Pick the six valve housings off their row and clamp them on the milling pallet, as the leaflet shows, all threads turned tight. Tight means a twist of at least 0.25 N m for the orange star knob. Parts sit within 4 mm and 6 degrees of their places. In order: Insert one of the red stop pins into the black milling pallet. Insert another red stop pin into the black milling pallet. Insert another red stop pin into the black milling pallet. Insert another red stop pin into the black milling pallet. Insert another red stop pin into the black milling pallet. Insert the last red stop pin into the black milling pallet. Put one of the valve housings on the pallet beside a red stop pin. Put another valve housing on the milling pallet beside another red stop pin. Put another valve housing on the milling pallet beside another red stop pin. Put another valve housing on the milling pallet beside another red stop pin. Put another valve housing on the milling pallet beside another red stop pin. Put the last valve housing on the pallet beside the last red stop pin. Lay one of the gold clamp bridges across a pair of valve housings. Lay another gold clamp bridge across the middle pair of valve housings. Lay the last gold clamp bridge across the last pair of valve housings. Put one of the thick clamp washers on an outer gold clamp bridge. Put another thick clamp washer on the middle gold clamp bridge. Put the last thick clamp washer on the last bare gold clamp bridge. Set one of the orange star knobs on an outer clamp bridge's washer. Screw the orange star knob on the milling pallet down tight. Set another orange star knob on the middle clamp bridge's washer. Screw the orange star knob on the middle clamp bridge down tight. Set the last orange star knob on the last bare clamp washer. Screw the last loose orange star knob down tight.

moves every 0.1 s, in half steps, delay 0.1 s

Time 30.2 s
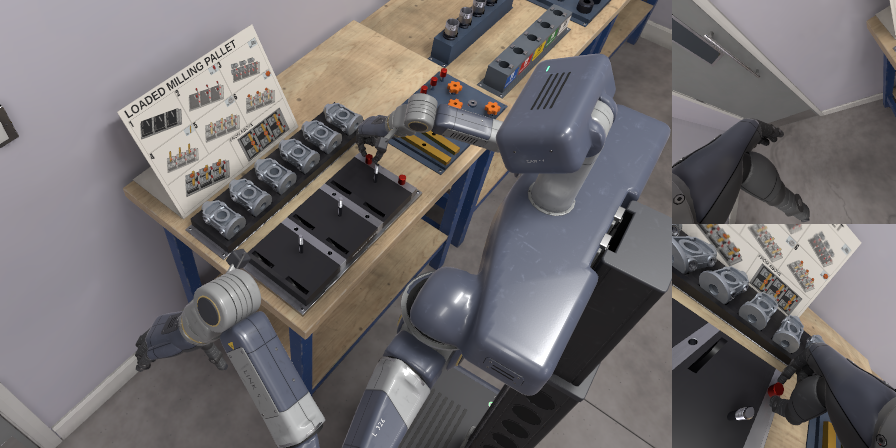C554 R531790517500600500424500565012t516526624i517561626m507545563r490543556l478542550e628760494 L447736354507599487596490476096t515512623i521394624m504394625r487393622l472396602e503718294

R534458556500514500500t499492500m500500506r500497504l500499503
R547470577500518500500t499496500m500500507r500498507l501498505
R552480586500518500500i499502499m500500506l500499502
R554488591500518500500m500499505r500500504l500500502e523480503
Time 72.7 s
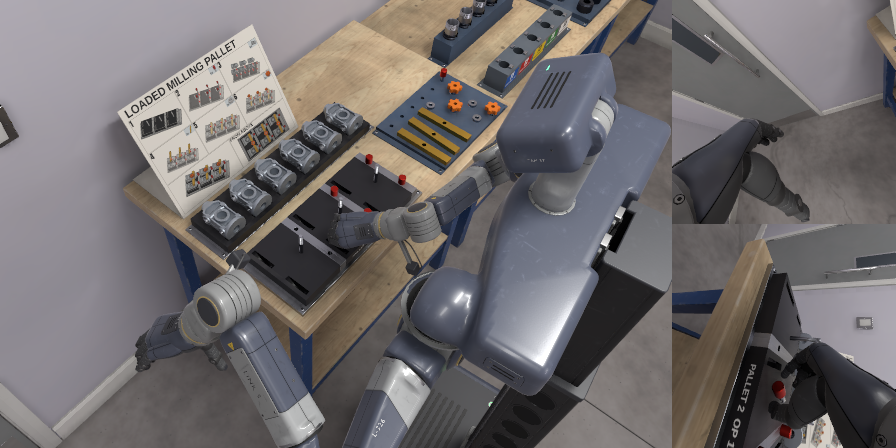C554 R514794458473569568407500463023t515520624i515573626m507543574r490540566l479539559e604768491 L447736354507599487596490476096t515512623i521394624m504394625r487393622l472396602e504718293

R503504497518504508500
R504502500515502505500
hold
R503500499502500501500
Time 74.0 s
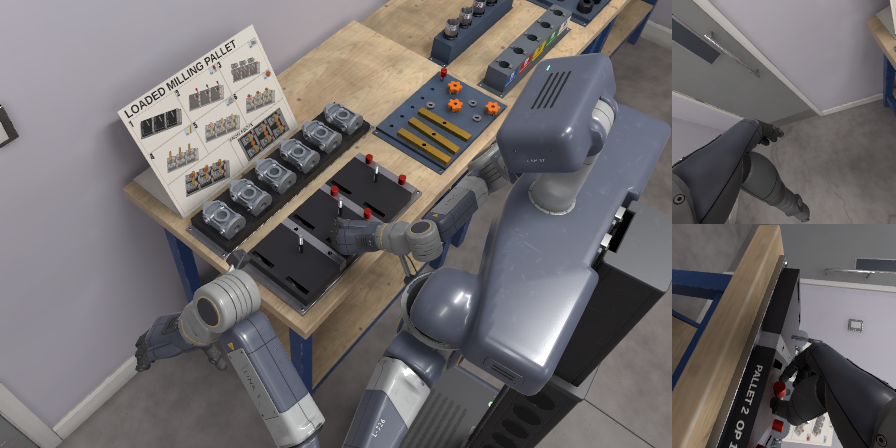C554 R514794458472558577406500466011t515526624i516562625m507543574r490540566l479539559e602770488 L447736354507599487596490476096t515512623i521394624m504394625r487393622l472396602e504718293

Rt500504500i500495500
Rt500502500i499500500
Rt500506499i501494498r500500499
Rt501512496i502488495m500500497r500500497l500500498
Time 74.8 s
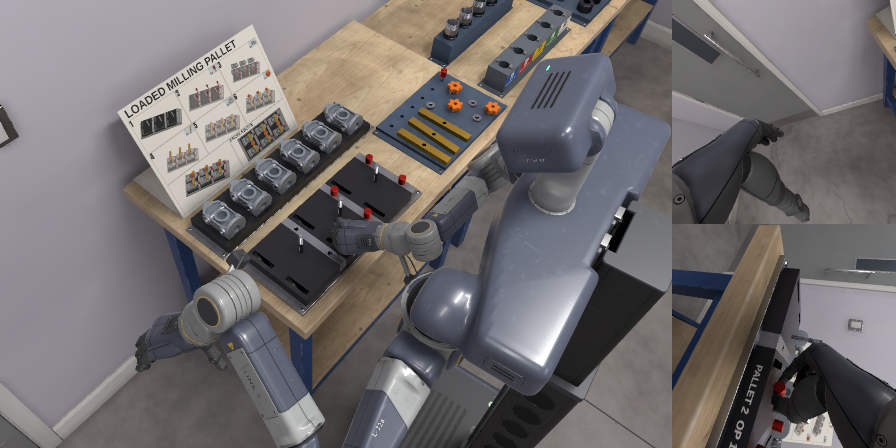C554 R514794458472558577406500466006t515530624i516559625m507543571r490540563l479539557e601770488 L447736354507599487596490476096t515512623i521394624m504394625r487393622l472396602e504718293

R503448499i502484494m500500497r500500497l500500498
R503436499t501516495m500500497r500500497l500500498
R503432499494502498500e475508487
R498436499486504496500t502516495m500500497r500501497l500501498
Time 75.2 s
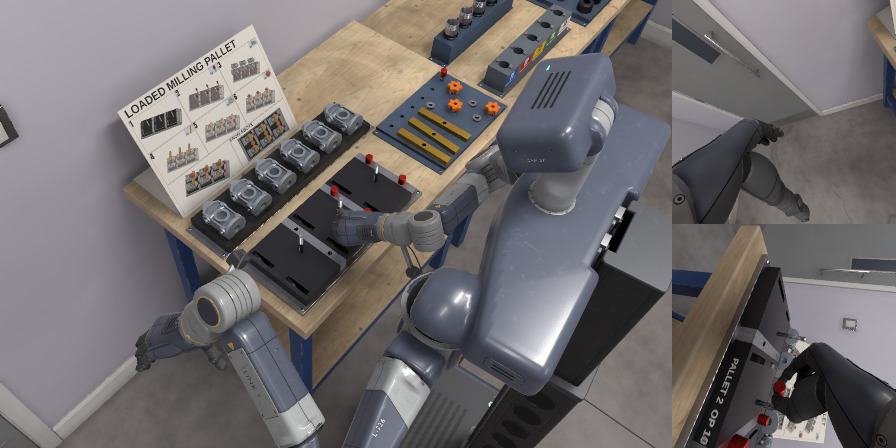C554 R514784458472558577406500466005t515531624i516559625m507544567r490540559l479540554e600771487 L447736354507599487596490476096t515512623i521394624m504394625r487393622l472396602e504718293

R495454496479504493500
R495474496472504490500
R495484496468506488500m500501498r499501499l500501499
R493486495466506488500
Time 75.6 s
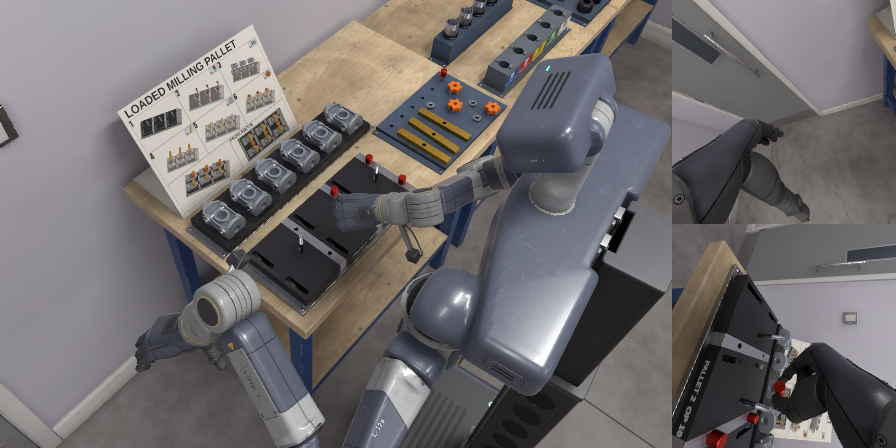C554 R513774457478571567405500468005t515531624i516559625m507544564r490541557l479540552e594773482 L447736354507599487596490476096t515512623i521394624m504394625r487393622l472396602e504718293

R493488495465506489500
R493490495465506489500r500502499
R495492496467506490500
R495492496467504490500
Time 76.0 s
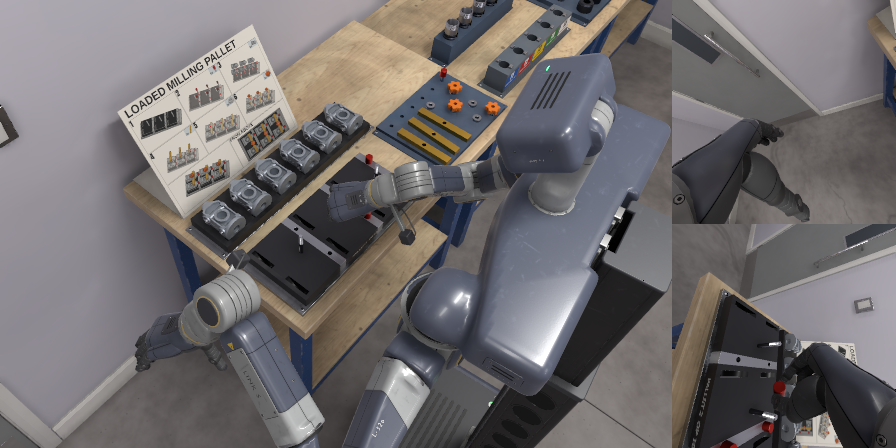C554 R511773455488587547404501473006t515531624i516559625m507545563r490542556l478541551e588773480 L447736354507599487596490476096t515512623i521394624m504394625r487393622l472396602e504718293

R495494496465504489500
R493498495465506489500
R493500495465506491500
R494500498465504491500
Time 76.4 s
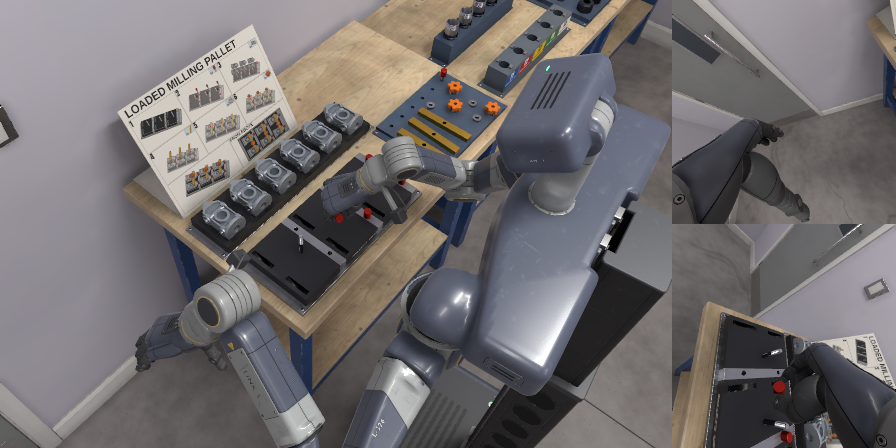C554 R510772453497597523403503476006t515531624i516559625m507545563r490543556l478541551e585772480 L447736354507599487596490476096t515512623i521394624m504394625r487393622l472396602e504718293

R494502498466504492500
R494506498466506492500
R495508496465506491500
R495510496465504491500
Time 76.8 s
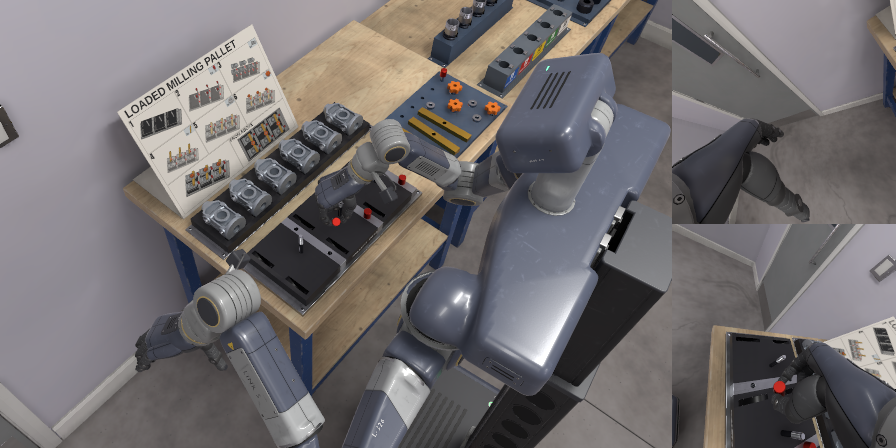C554 R508773451504600497402503478006t515531624i516559625m507545563r490543556l478541551e585773478 L447736354507599487596490476096t515512623i521394624m504394625r487393622l472396602e504718293

R495512496465504491500
R495512496466504494500
R495514496466504494500
R497518497466504494500
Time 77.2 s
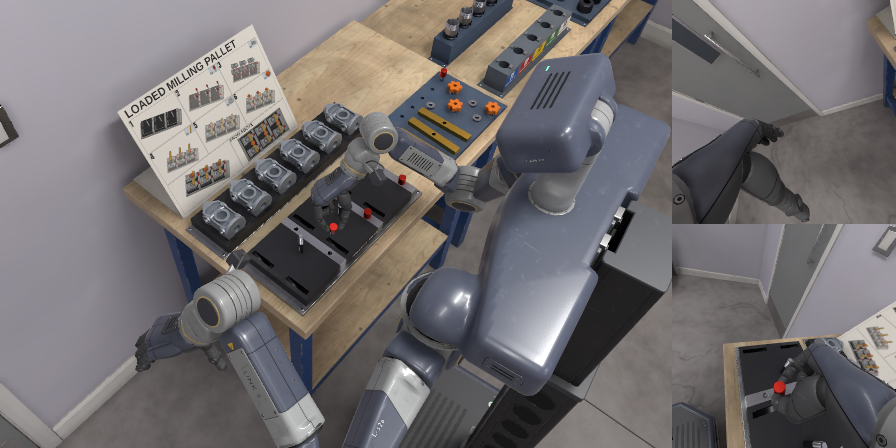C554 R507776448509595470402504481006t515531624i516559625m507545563r490543556l478541551e587775476 L447736354507599487596490476096t515512623i521394624m504394625r487393622l472396602e504718293

R497518497468504493500
R497518497472504494500
R499524497479502498500
R500530500487502499500
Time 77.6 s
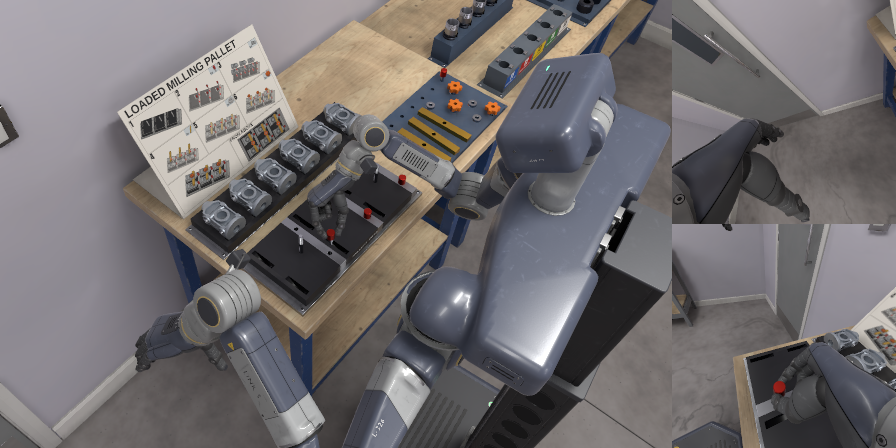C554 R506779447513585448402504483006t515531624i516559625m507545563r490543556l478541551e589778472 L447736354507599487596490476096t515512623i521394624m504394625r487393622l472396602e504718293

R502520501
hold
hold
hold
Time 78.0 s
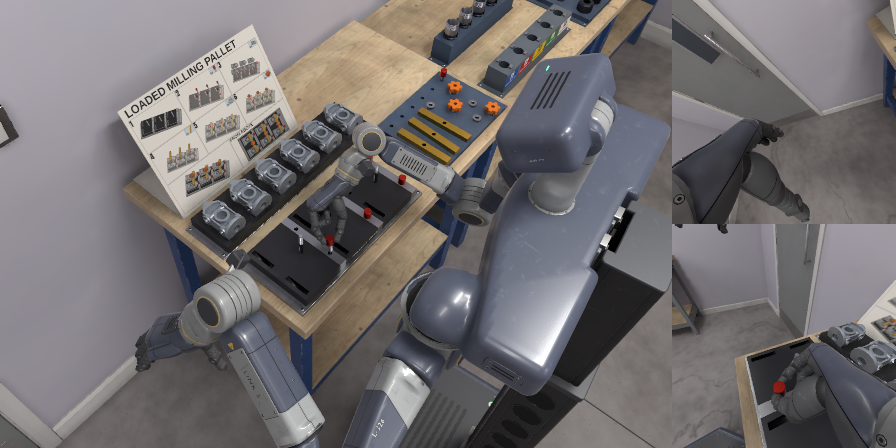C554 R505784446513581443402504483006t515531624i516559625m507545563r490543556l478541551e591779470 L447736354507599487596490476096t515512623i521394624m504394625r487393622l472396602e504718293

R503502499501500503500
R504506500499500506500
R504510500499500506500
R504512500498500506500
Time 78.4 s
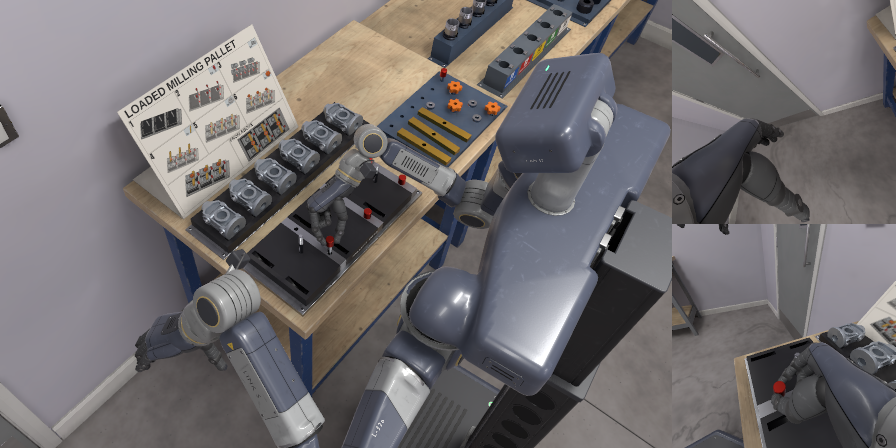C554 R505785446511582443401501483006t515531624i516559625m507545563r490543556l478541551e592780469 L447736354507599487596490476096t515512623i521394624m504394625r487393622l472396602e504718293

R504514500
R504514502
hold
R502502501
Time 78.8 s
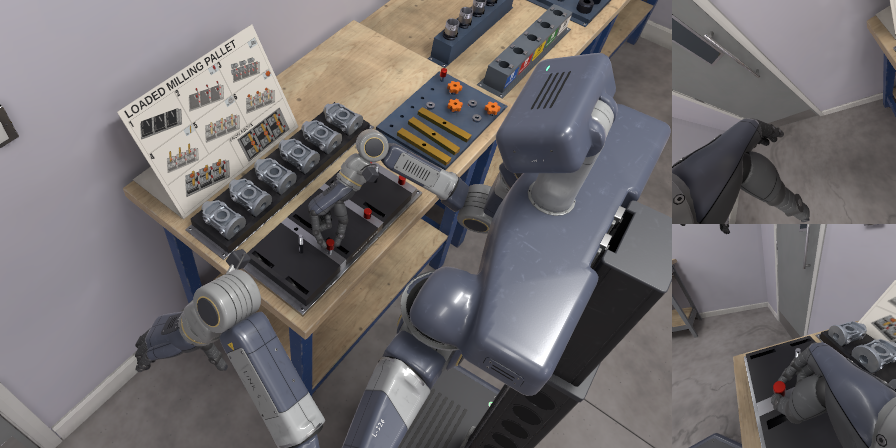C554 R506788446509581443401499483006t515531624i516559625m507545563r490543556l478541551e594781466 L447736354507599487596490476096t515512623i521394624m504394625r487393622l472396602e504718293

hold
hold
R504510500
R504522500
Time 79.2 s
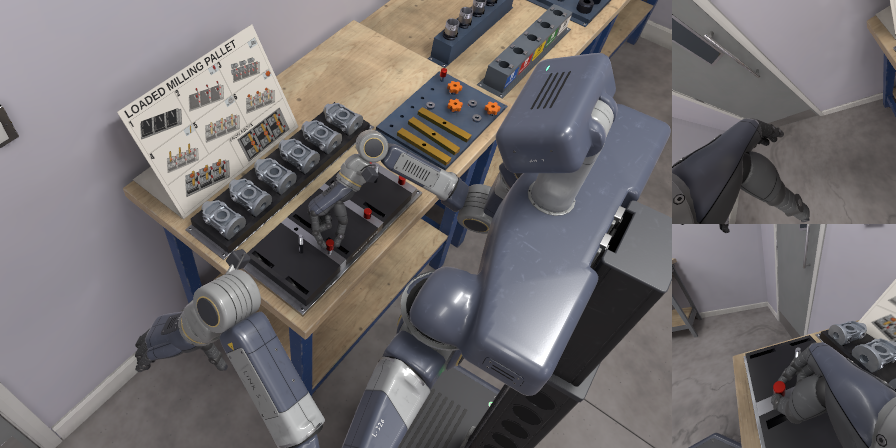C554 R505788446509581443401499483006t515531624i516559625m507545563r490543556l478541551e594781466 L447736354507599487596490476096t515512623i521394624m504394625r487393622l472396602e504718293

R502526501
R502520501
R502512501
hold
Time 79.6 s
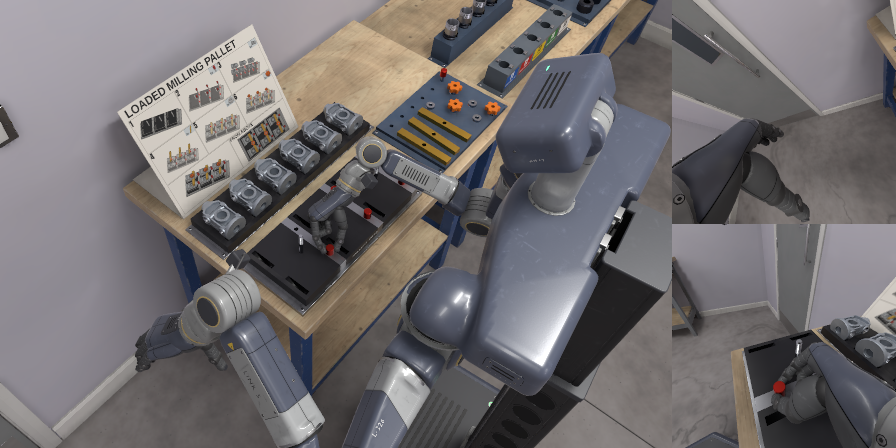C554 R506793446509581443401499483006t515531624i516559625m507545563r490543556l478541551e595782464 L447736354507599487596490476096t515512623i521394624m504394625r487393622l472396602e504718293

hold
Rt502512497i502488496
Rt501504499i501496499
Rt500499500i500501500
R504496500t500498500i500502500
R504486500t500497500i500503500
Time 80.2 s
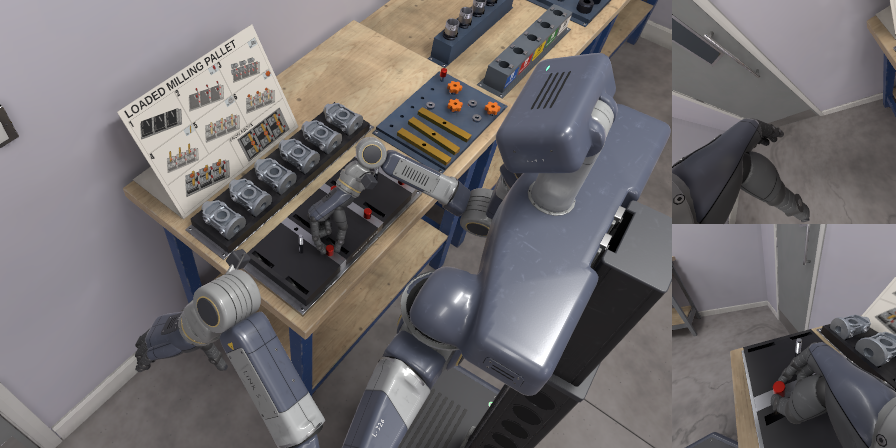C554 R505793446509581443401499483009t516529624i516560626m507545563r490543556l478541551e595782464 L447736354507599487596490476096t515512623i521394624m504394625r487393622l472396602e504718293

R502474501t500496500i499504500
R502460501t500490500i499513500m500499505r500498504l500500503e490492524
R502454501t499493500m500499504r500499503l500499503
R504456502m499499508r500498506l501498506
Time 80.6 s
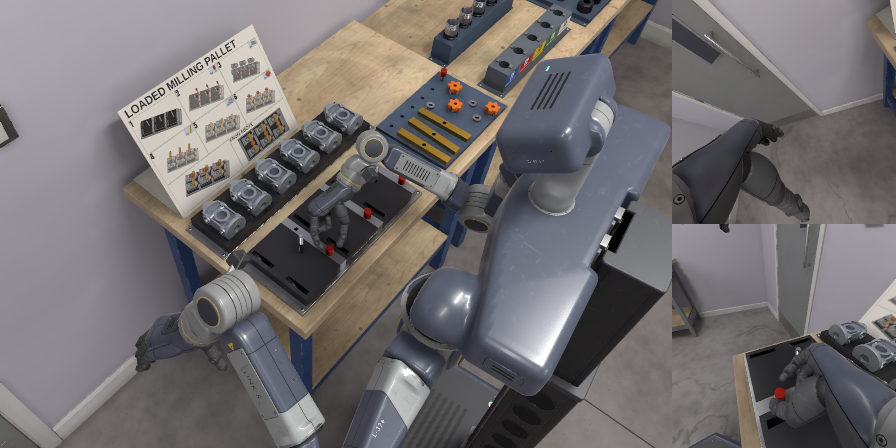C554 R506787446509582443401499483020t516522624i515570626m507544565r490542558l478541553e594781467 L447736354507599487596490476096t515512623i521394624m504394625r487393622l472396602e504718293

R503464499m499500506r500499504l500499503
R503480499m500500506r500500504l500500503
Rr500500502l500500502
R502498501m500500502r500500502
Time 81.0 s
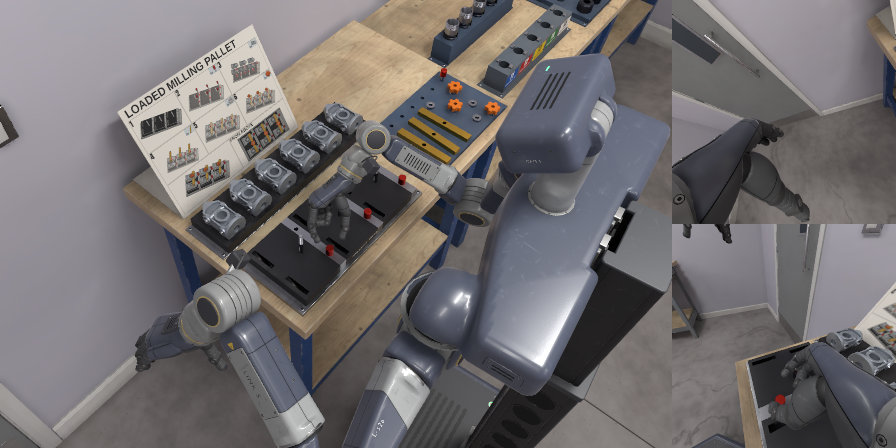C554 R506781446509581443401499483024t515520624i515575626m506543573r490541563l478540557e592780470 L447736354507599487596490476096t515512623i521394624m504394625r487393622l472396602e504718293

Rr500500502l501500501
Rr500500502l501500501
Rr500499501e508492523
Rr500499501e516482544
Re520476554
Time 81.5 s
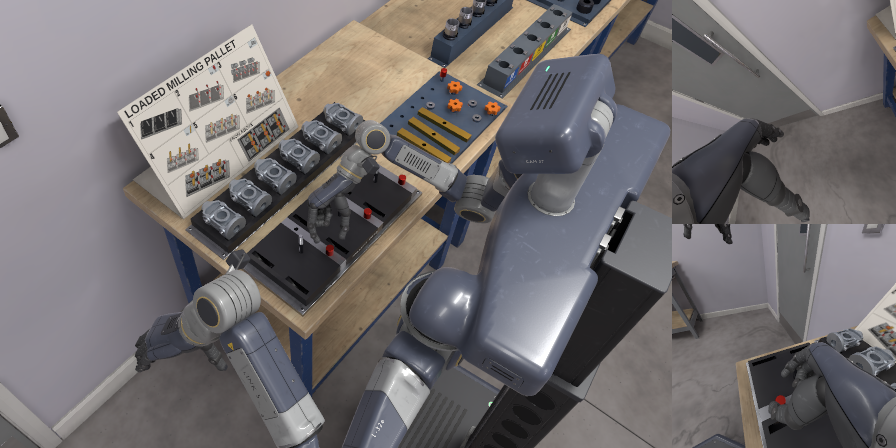C554 R505781446509582443401499483024t515520624i515575626m506543574r490541566l479540559e592779472 L447736354507599487596490476096t515512623i521394624m504394625r487393622l472396602e504718293

Re519470556
Re518466560
Re517460562
Re514454563
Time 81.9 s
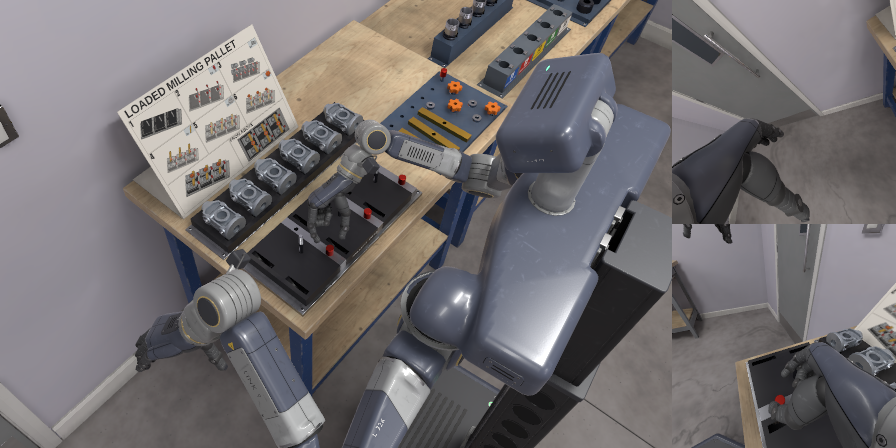C554 R505781446509581443401500483024t515520624i515575626m506543574r490540566l479540559e597773484 L447736354507599487596490476096t515512623i521394624m504394625r487393622l472396602e504718293

Re512446562
Re509440560
Re505434559
Re502430555
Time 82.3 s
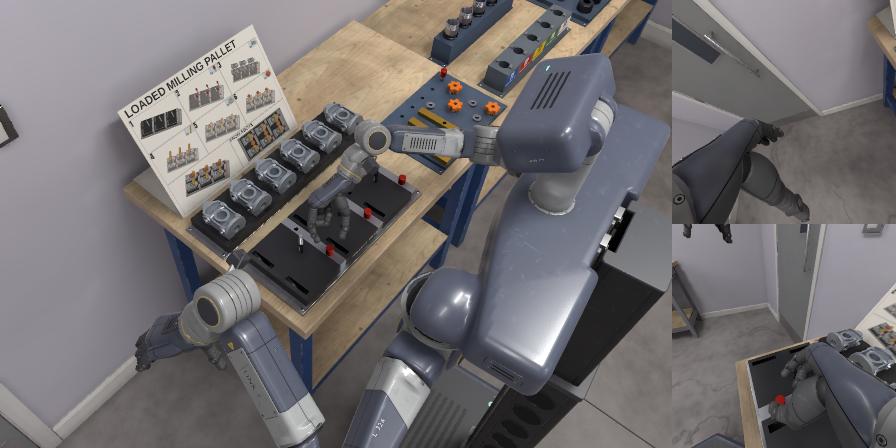C554 R505781446510582443401500483024t515520624i515575626m506543574r490540566l479540559e600761498 L447736354507599487596490476096t515512623i521394624m504394625r487393622l472396602e504718293

Re498426549
Re494422543
Re490418539
Re486418533
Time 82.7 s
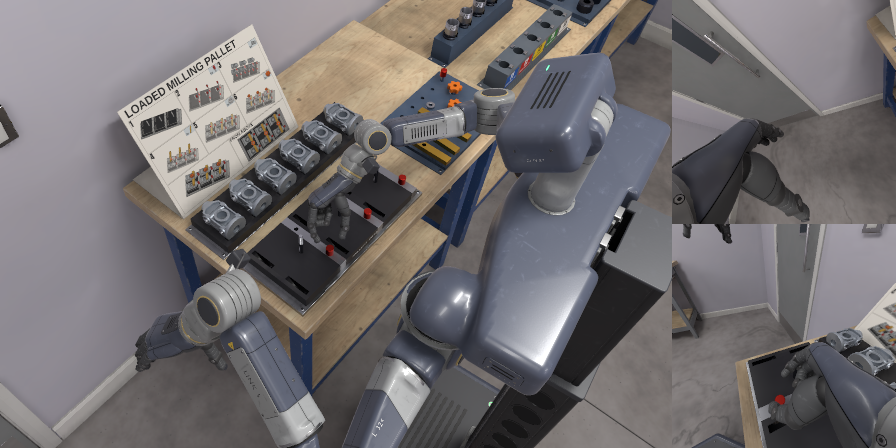C554 R505781446509581443401500483024t515520624i515575626m506543574r490540566l479540559e599745509 L447736354507599487596490476096t515512623i521394624m504394625r487393622l472396602e504718293

Re483422525
Re478428516
Re487452510
hold
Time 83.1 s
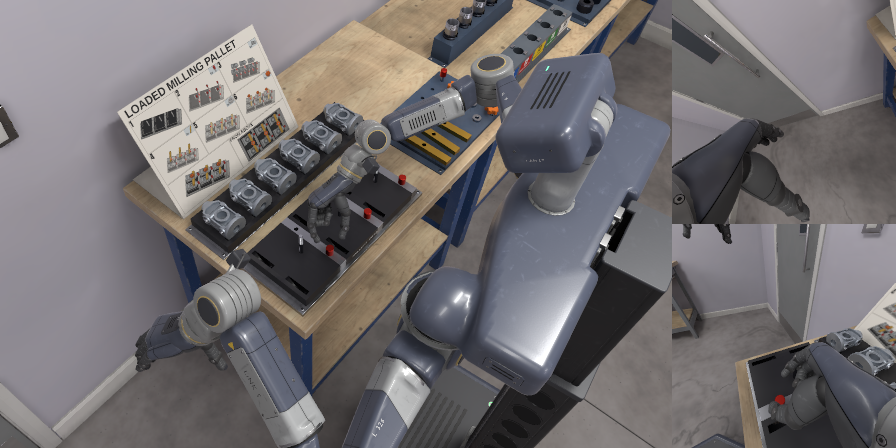C554 R505781446509582443401500483024t515520624i515575626m506543574r490540566l479540559e596727515 L447736354507599487596490476096t515512623i521394624m504394625r487393622l472396602e504718293

R504500500
hold
hold
R513490516502504501500
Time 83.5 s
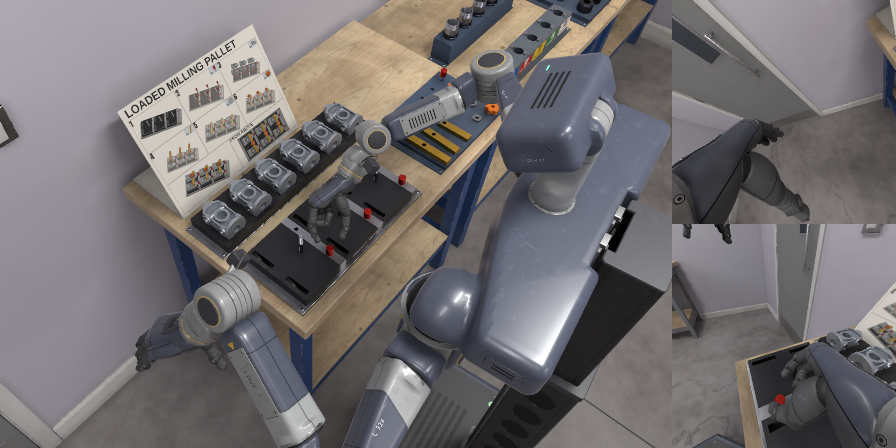C554 R506781446509581443401499483024t515520624i515575626m506543574r490540566l479540559e595725515 L447736354507599487596490476096t515512623i521394624m504394625r487393622l472396602e504718293

R524482536504508500500
R536478559508514501500e557464509
R544476574508518501500e576464507
R549476584508520501500e587468501
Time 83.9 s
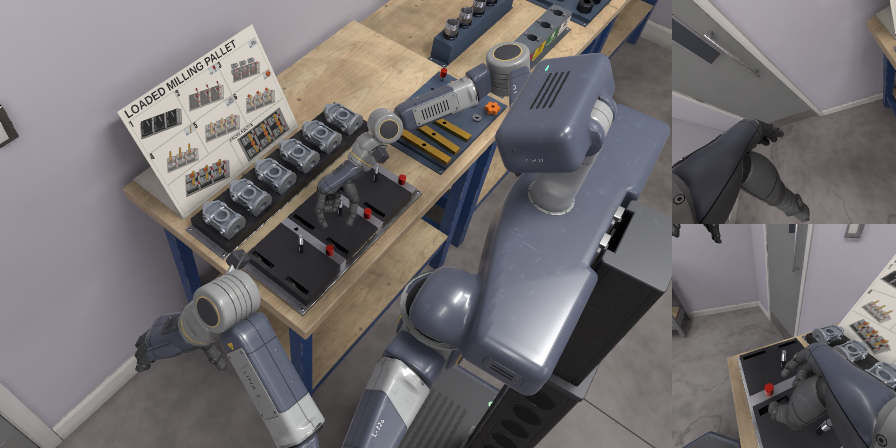C554 R511777456504584446400499491024t515520624i515575626m506543574r490540566l479540559e603720516 L447736354507599487596490476096t515512623i521394624m504394625r487393622l472396602e504718293

R551478589511520500500e586470493
R552484590512522498500e582472487
R552492590510522498500e581478483
R552498590509522500500e575484478
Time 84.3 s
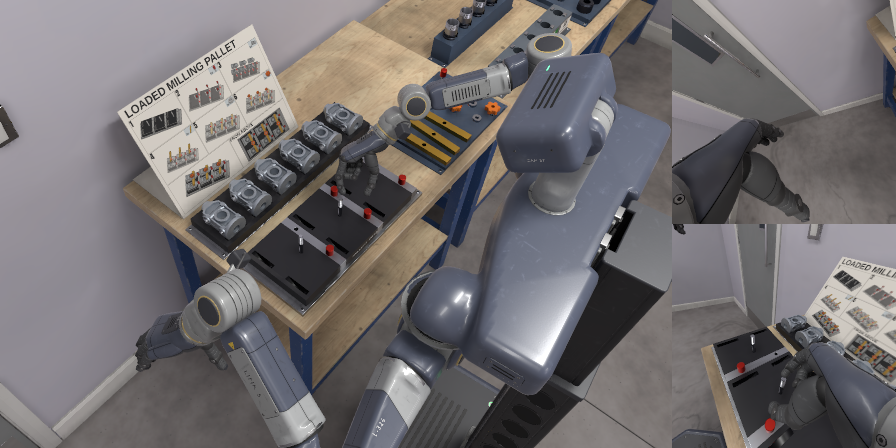C554 R521774476496588452400499508024t515520624i515575626m506543574r490540566l479540559e622713515 L447736354507599487596490476096t515512623i521394624m504394625r487393622l472396602e504718293

R552500592512522498500e567488477
R552504592512522498500e559490475
R552504590510522498500e555490474
R552504590511522496500e545488476
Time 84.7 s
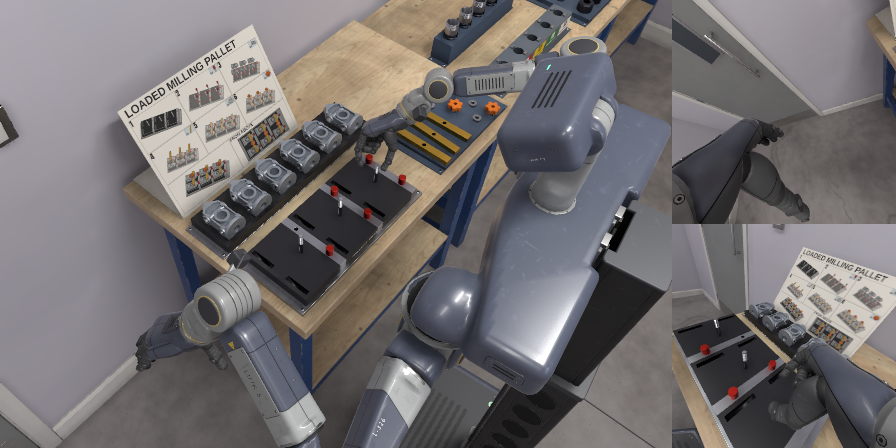C554 R532774496489591460403499524024t515520624i515575626m506543574r490540566l479540559e638711509 L447736354507599487596490476096t515512623i521394624m504394625r487393622l472396602e504718293

R552504592511522496500e538490477
R550504591511522496500e530492480
R551504589511522496500e528494481
R552504590511522496500e522490484
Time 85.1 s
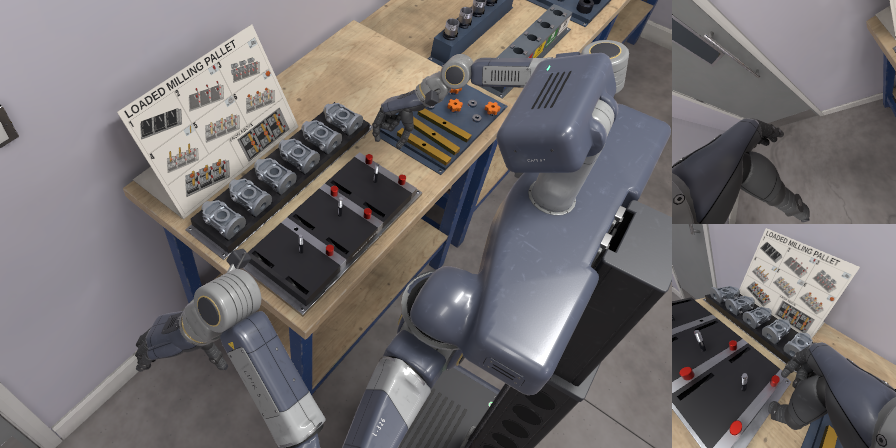C554 R543775517486594470409499541024t515520624i515575626m506543574r490540566l479540559e647709504 L447736354507599487596490476096t515512623i521394624m504394625r487393622l472396602e504718293

R552504590509522495500
R550504591509522493500
R550504591509522493500e503496497
R550504591509522493500e503490497
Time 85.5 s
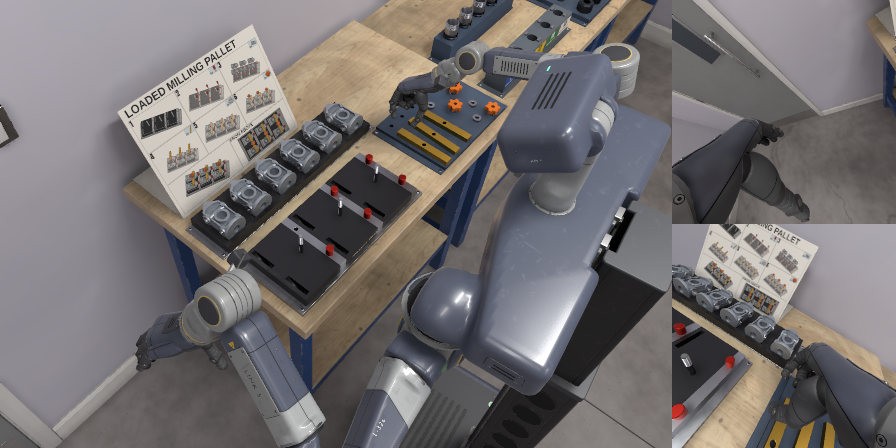C554 R554777538486597479417500555024t515520624i515575626m506543574r490540566l479540559e651708501 L447736354507599487596490476096t515512623i521394624m504394625r487393622l472396602e503718294

R551504589509522493500e497490501
R549504589509524493500e491496507
R548506591509524493500e491496507
R550508591508522492500e484502513
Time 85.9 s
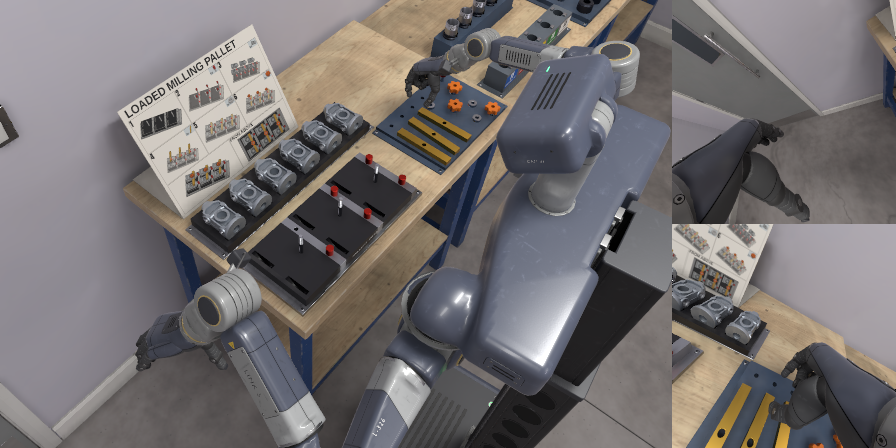C554 R565778558488598487428500569024t515520624i515575626m506543574r490540566l479540559e651707501 L447736354507599487596490476096t515512623i521394624m504394625r487393622l472396602e503718294

R551508589508522492500e480506515
R549508589508522491500e475502518
R548510591508522491500e470506520
R548508591508522492500e464510524
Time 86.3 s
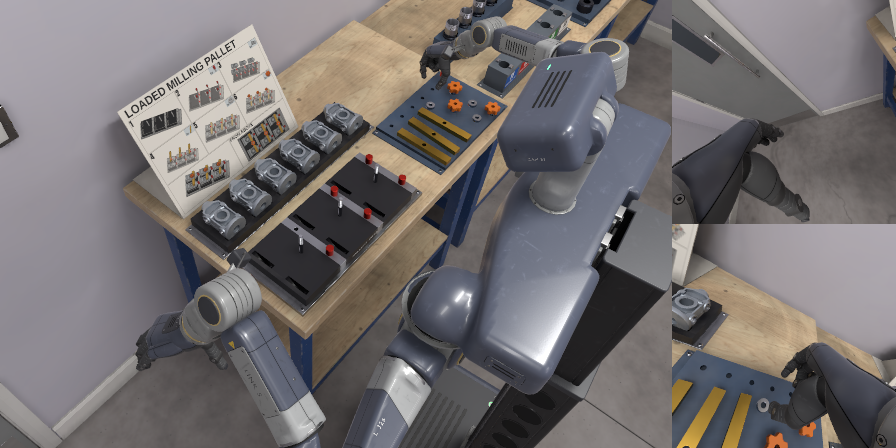C554 R576780578492600494440500580024t515520624i515575626m506543574r490540566l479540559e647708504 L447736354507599487596490476096t515512623i521394624m504394625r487393622l472396602e504718293

R548510591506522492500
R544510584507522490500
R539514571506520492500
R527520549504512495500
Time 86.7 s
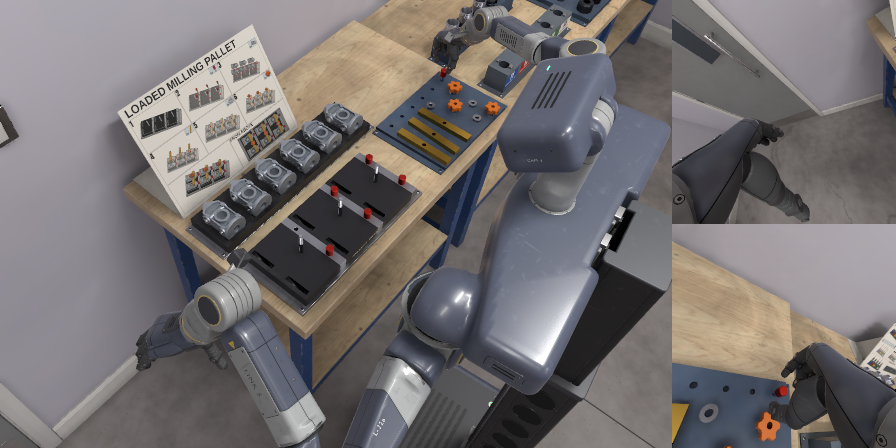C554 R587783598498600498454501589024t515520624i515575626m506543574r490540566l479540559e638711509 L447736354507599487596490476096t515512623i521394624m504394625r487393622l472396602e504718294

R516526524503506497500
R505516509
R502504501
hold
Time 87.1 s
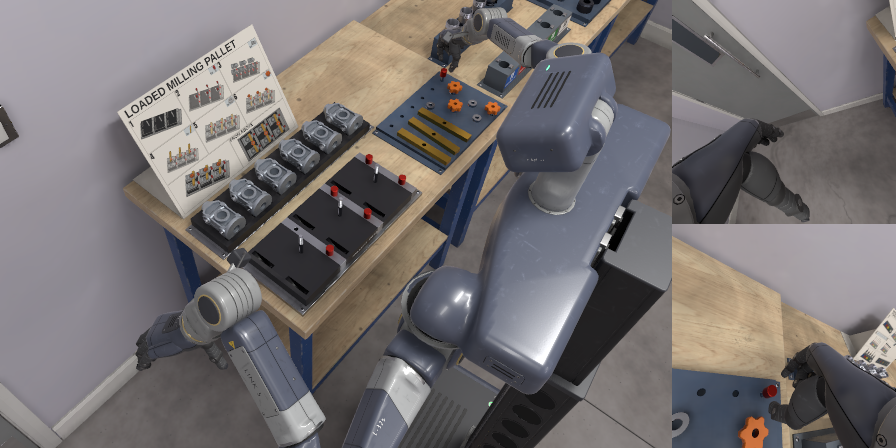C554 R590787603500600500458500591024t515520624i515575626m506543574r490540566l479540559e633716511 L447736354507599487596490476096t515512623i521394624m504394625r487393622l472396602e504718293

hold
hold
hold
R499498497
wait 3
